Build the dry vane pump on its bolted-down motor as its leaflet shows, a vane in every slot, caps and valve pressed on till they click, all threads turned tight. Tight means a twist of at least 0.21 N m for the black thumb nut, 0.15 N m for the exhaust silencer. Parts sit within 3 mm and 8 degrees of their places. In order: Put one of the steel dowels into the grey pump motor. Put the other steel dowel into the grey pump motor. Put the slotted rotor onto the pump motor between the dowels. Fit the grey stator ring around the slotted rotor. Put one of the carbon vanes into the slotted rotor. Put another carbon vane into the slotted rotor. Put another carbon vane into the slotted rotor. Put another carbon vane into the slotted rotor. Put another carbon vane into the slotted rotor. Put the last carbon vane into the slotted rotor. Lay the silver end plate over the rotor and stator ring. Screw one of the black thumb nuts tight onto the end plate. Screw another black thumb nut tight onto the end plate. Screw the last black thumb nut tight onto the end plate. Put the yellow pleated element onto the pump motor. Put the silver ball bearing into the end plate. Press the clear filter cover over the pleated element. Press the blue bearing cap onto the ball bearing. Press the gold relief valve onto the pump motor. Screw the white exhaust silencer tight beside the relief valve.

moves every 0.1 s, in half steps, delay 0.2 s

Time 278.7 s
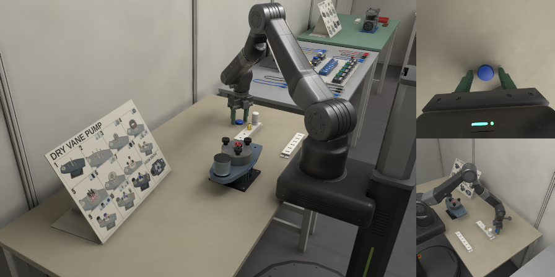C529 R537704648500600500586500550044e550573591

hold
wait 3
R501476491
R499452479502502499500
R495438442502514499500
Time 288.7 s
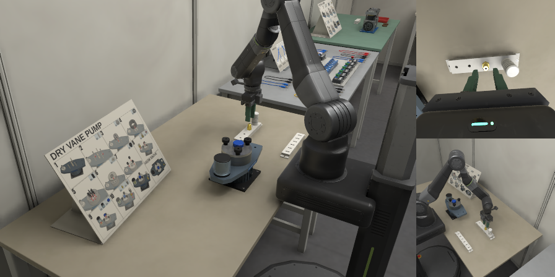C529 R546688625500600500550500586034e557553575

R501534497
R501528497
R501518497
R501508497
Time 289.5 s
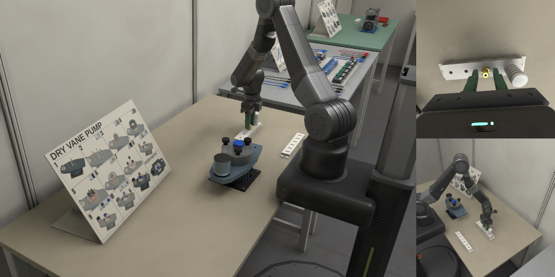C529 R546697625500600500550500586034e554558580

hold
hold
hold
hold
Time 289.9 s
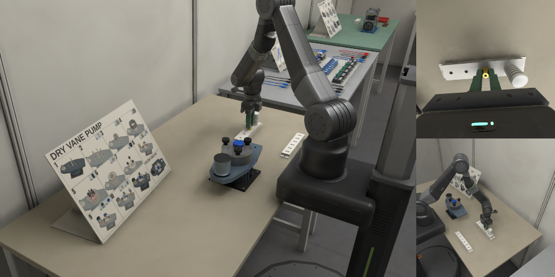C529 R546697625500600500550500586015e554558580

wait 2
R501480496
R501462485
R500456445
R498458408
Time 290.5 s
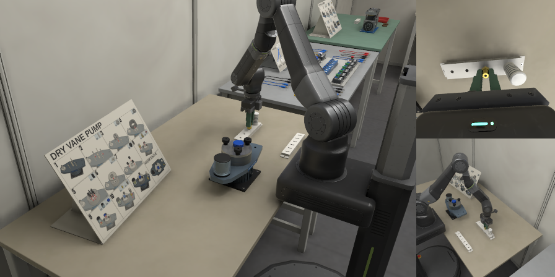C529 R546693624500600500550500586015e556555577

R497458391
R497460391
R499462391
R498462389
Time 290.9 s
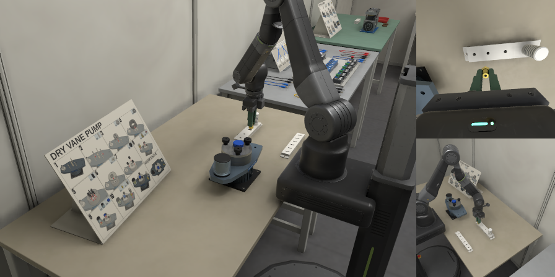C529 R545684602500600501550500587015e557543560

R498460389
R497460391
R497468399
R498476408
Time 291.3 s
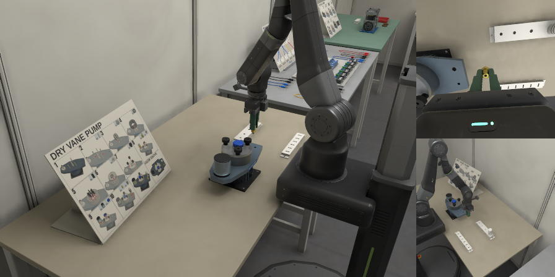C529 R545676577500600501550499586015e562534541

R499494422
R498510439
R498522465
R500526487499500498500
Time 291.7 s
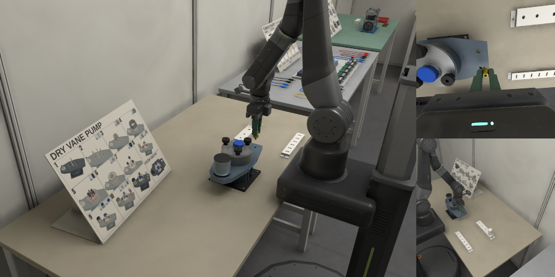C529 R545674560500600501550500586015e565530530

R499518498
hold
hold
hold
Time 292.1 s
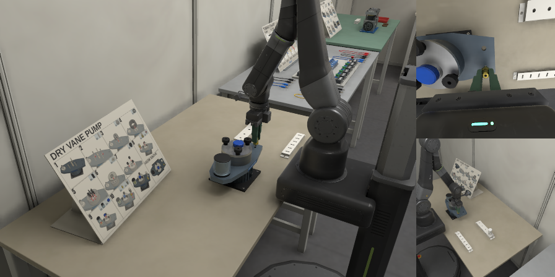C529 R544678558501600500550499586015e561532531

hold
hold
R501500502
hold
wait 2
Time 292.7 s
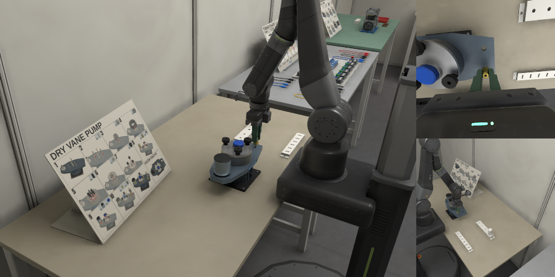C529 R544678559500600500550499586015e560532531

R500500500
R500504500
R500506500499500503500
R502508499
R502510499
R499512498
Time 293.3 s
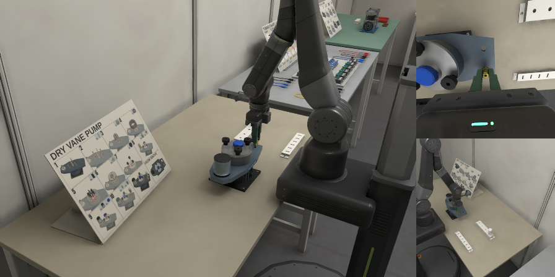C529 R544679559499600500550500586015e559533533

R502512499
R502514499
R502516499
R502518499
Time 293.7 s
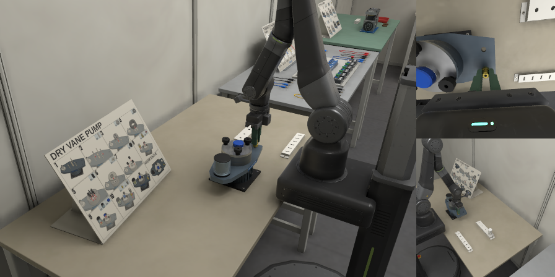C529 R544681559499600500550501586015e557534534

R502522499
R502520499
R502520499
R500500500
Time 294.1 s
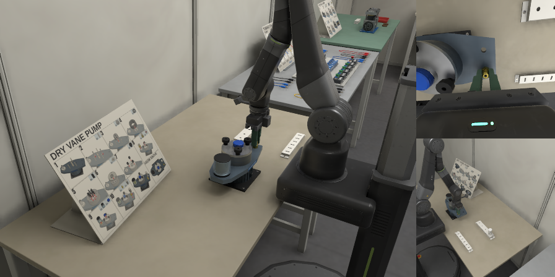C529 R544682559499600500550500586015e555535535

hold
hold
hold
hold
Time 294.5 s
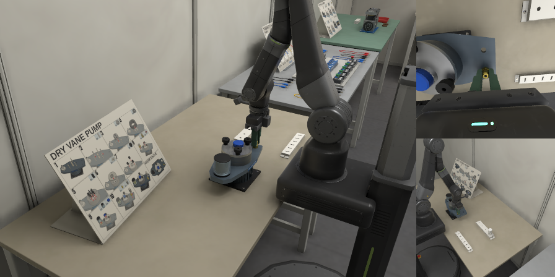C529 R544682559500600500550501586015e555535535

hold
R502496499
R502494499
hold
hold
R502498499
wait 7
R502500499500500500514
hold
hold
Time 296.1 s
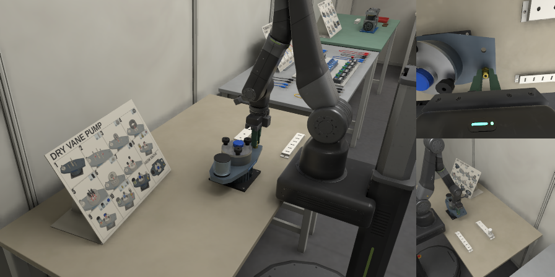C529 R544682559499600500550501586015e555535535

hold
R500494500
R500470500
R503450509500496500500
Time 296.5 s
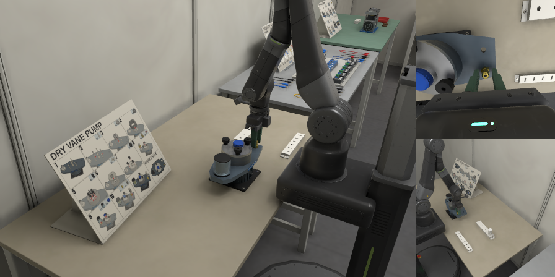C529 R544682559499600500550501586029e556535534

R507450540500482500500
R509462575502466499519
R510486598502446499500
R512506610499430498500
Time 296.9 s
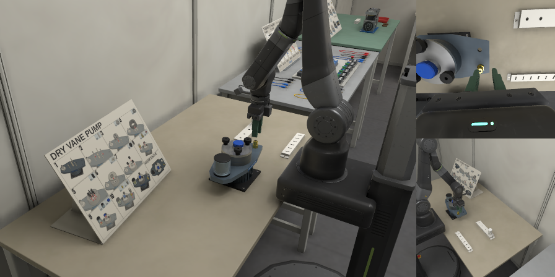C529 R546672568499600500538500593029e567530532

R513514618499426498500
R514516622502428499500
R517518623502428499500
R516520621502428499500
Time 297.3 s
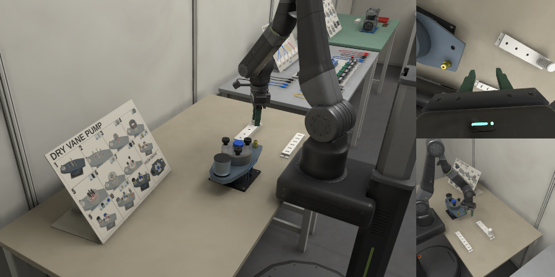C529 R548674593500600499485501599048e565536549

R514520622502430499500
R514518622502430499500
R514516616502434499500
R513514599503442501500
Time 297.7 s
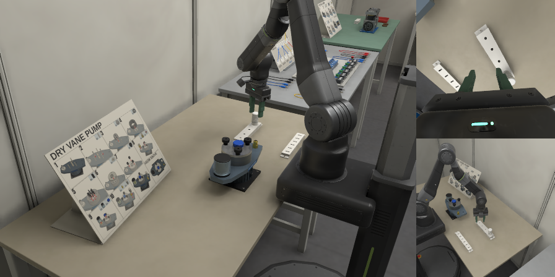C529 R551677617500600499441501581048e563542563

R509510571503458501500
R505506540502474499500
R501502516
hold
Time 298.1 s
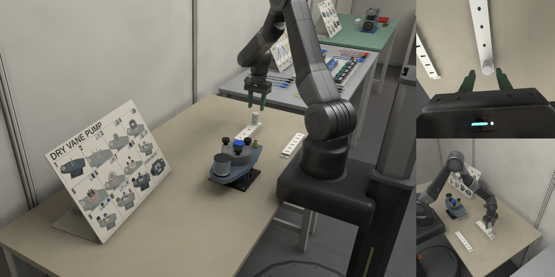C529 R553680637500600499414500551048e564552577

hold
R501498497
hold
hold
R501498496
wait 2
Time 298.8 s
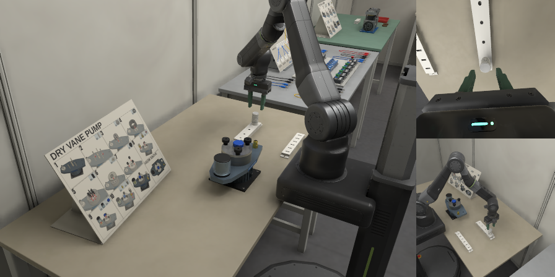C529 R553680638500600500414500550048e564552578

R501500497
R501512496
R501528496
R499540498
R499544498
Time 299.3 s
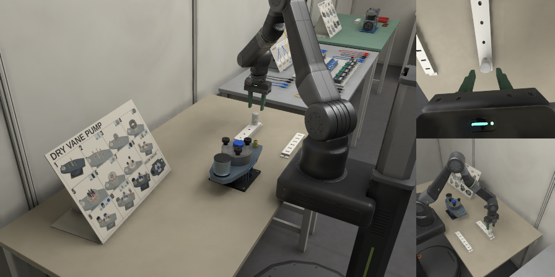C529 R554683638500600500414500550048e563554579

R501536497
R501524496
R501512496
hold
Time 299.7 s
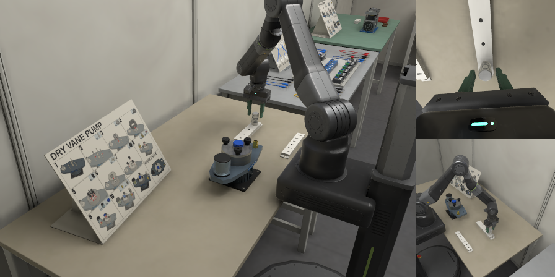C529 R553691638500600500414500550048e561558583

hold
R501498497500498500471
hold
hold
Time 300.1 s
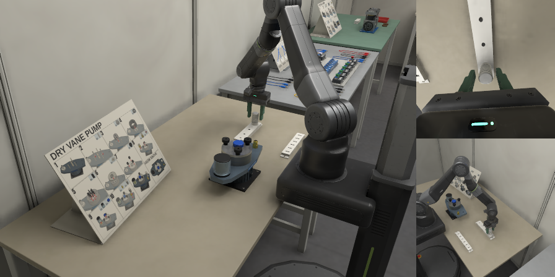C529 R553693637500600500413500550048e561559584

hold
hold
hold
hold
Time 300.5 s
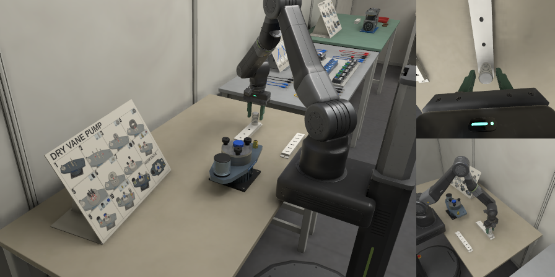C529 R553693637500600500413500550033e561559584

hold
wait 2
R499478492500496500500
R494458477500490500500
R482454434500468500500
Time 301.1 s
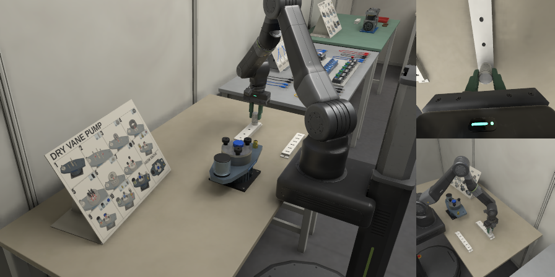C529 R553691637500600500413500549029e561557583

R471458396501448502500
R467458380500440500500
R469460379500438500500
R469460379500436500500
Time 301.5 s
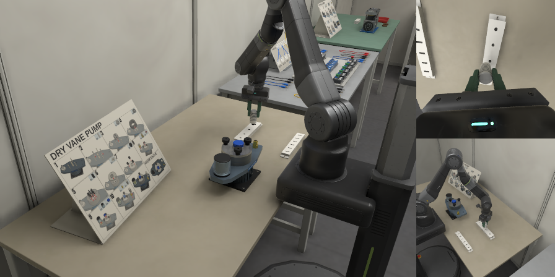C529 R548682618500600501401500517029e560546567

R467460380498438501500
R467460378498438501500
R467462380498436501500
R471468391498432501500
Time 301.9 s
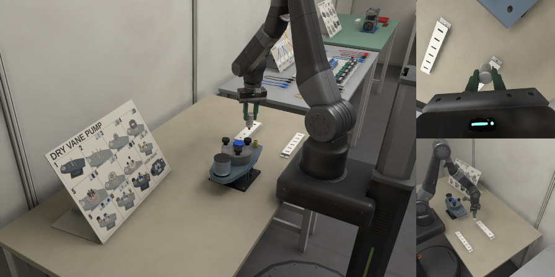C529 R541673591500600501405500469029e562536546

R477476407498432501500
R480492422498454501500
R482508436498480501500
R486522460500494500500
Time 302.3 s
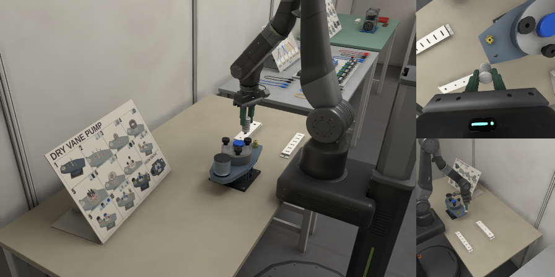C529 R535668570500600501428500430029e565531532

R494528483500498500500
R499520496
hold
hold
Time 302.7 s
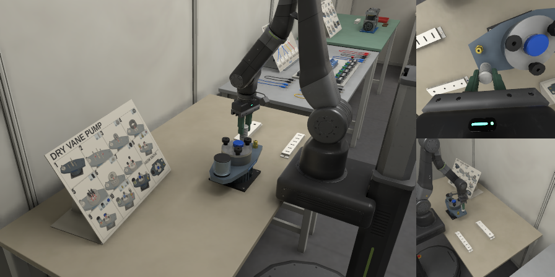C529 R534673565500600500431500428029e560532532

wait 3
R500500500
hold
hold
R502500499
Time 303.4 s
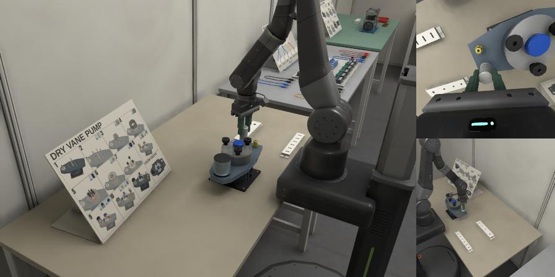C529 R534673565500600500431500428029e560532532

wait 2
R502502499
R502506499
R500508500
R500508500
